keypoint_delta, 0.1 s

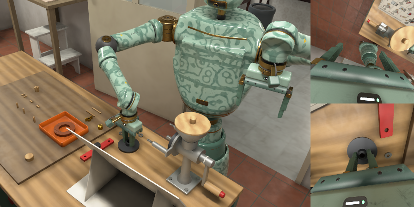R -72 855 942, 0 100 0, -75 0 67, 28. L 325 500 718, 0 100 0, -89 0 45, 110. Base. Camera 879, 3 57 82, 100 -4 0

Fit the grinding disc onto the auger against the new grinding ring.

R500498501492499505508499491 L500500500 B500500500
